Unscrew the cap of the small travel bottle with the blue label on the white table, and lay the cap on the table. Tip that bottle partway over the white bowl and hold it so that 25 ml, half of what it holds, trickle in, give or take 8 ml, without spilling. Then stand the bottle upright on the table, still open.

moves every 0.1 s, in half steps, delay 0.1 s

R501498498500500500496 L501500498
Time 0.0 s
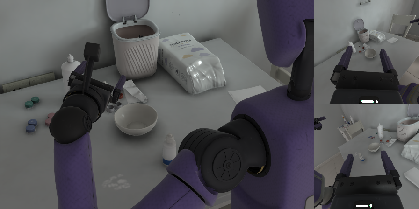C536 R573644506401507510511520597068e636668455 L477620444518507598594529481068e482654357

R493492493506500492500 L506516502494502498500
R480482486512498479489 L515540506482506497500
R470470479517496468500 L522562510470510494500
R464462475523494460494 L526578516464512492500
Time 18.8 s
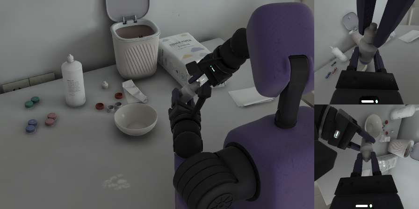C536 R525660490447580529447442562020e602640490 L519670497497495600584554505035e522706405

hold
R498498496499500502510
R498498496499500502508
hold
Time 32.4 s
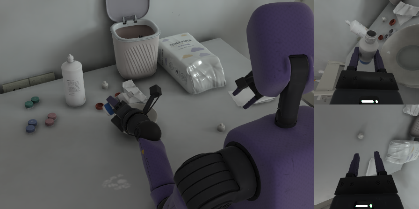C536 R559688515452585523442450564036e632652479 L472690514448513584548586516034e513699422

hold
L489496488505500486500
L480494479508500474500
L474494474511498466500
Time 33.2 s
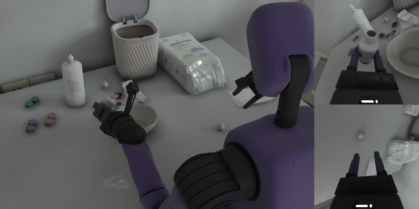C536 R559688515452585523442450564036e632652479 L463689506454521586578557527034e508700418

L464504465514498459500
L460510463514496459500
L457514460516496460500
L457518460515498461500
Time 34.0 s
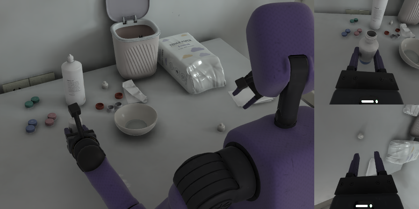C536 R559688515452585523442450564036e632652479 L447698492465526590593502536034e500700408

L496542492501500496500
L501534496
L501524498
L501512498
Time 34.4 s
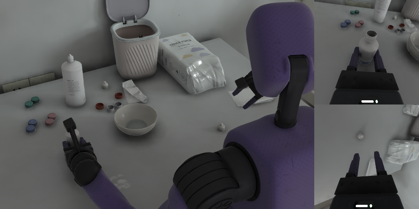C536 R559688515452585523442450564036e632652479 L446706491465527590593500536034e500700407

hold
hold
hold
L501498498
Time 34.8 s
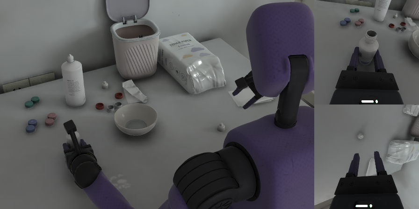C536 R559688515452585523442450564036e632652479 L446707491465527590593500536034e500700407

hold
L503498500
L504498501
hold
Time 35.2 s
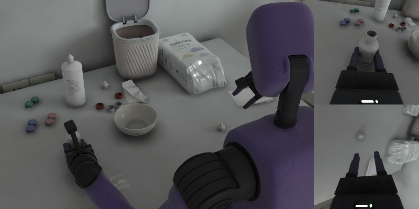C536 R559688515452585523442450564036e632652479 L447707491465527590593500536034e500701407

hold
L500498497
L500498497501500498518
hold
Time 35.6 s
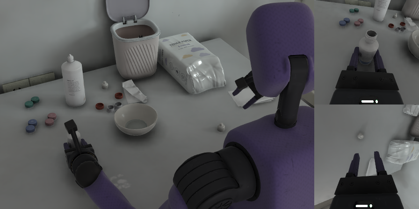C536 R559688515452585523442450564036e632652479 L447707491465527590593500536034e501701407

L501498498500500500500
hold
L502498494500500500508
L508492474
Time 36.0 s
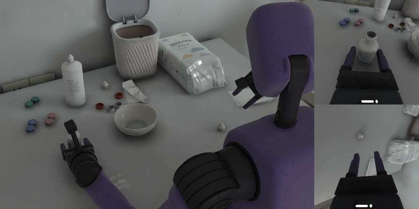C536 R559688515452585523442450564036e632652479 L447707491466527590593499536059e501700407

L518484454500500500508
L523472443496500499500
L524460441492500497500
L519450452489500495500e509504494
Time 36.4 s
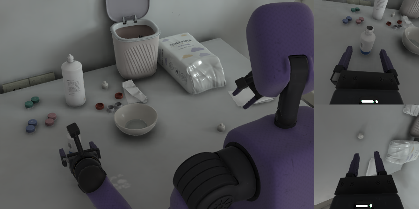C536 R559688515452585523442450564036e632652479 L451701480466530589593500536068e505704399

L512446465486500495500e504498522
L508452474486500495500e500494534
L505462482489500495500e496494534
L504476491e496494524
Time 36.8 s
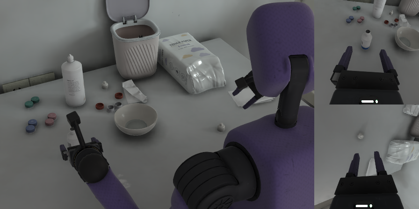C536 R559688515452585523442450564036e632652479 L453692474467539586593500536068e506703402

L502490494e498498510
hold
hold
hold
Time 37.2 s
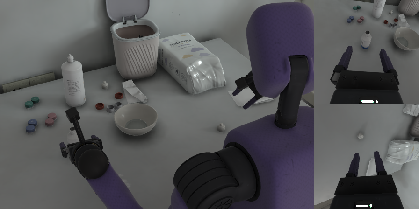C536 R559688515452585523442450564036e632652479 L454690473467541585593500536068e505703404

hold
hold
hold
hold
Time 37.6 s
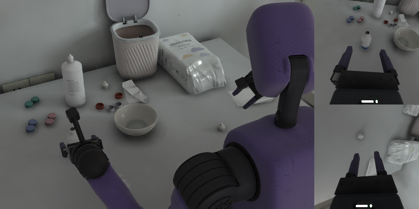C536 R559688515452585523442450564036e632652479 L454690474467540585593500536068e505703404

hold
hold
hold
hold
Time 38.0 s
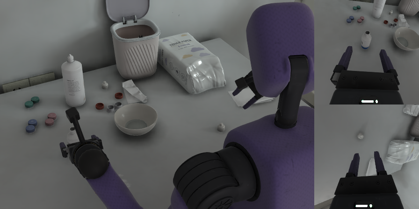C536 R559688515452585523442450564036e632652479 L454690474467540585593500536068e505703404

hold
hold
hold
hold
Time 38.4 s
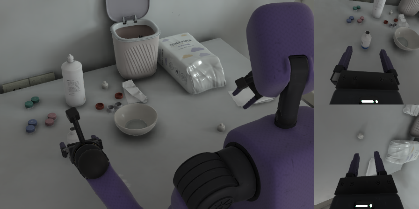C536 R559688515452585523442450564036e632652479 L454690474467540585593500536068e505703404

done
